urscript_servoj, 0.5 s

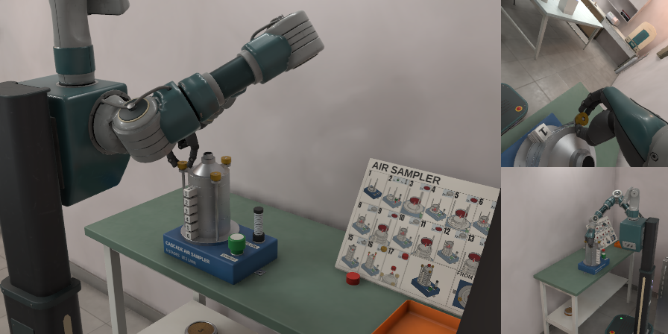R joints 122 33 -130 118 -40 31 126, 388 24 260, 1 0 -100, -20 98 0, 25, tips 15 28 124, 24 67 125, 7 69 125, -10 43 56, -22 42 51. Torso joints 724. Base. Camera -692 -896 772, 78 51 -35, 55 -84 -1
servoj([2.1277, 0.5689, -2.2637, 2.0653, -0.6995, 0.5496, 2.1917])
rq_move(189)
set_thumb([0.015, 0.028, 0.124])
set_index([0.024, 0.067, 0.125])
set_middle([0.007, 0.069, 0.125])
set_ring([-0.010, 0.043, 0.056])
set_little([-0.022, 0.042, 0.051])
set_torso([0.724])
set_base([0.000, 0.000, 0.0000])

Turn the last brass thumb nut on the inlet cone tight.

servoj([1.8633, 0.3907, -1.9693, 1.7169, -0.6717, 1.3152, 1.3846])
rq_move(154)
set_thumb([0.015, 0.020, 0.125])
set_index([0.023, 0.073, 0.126])
set_middle([0.007, 0.073, 0.125])
set_ring([-0.010, 0.040, 0.061])
set_little([-0.021, 0.040, 0.058])
set_base([0.000, 0.000, -0.0001])
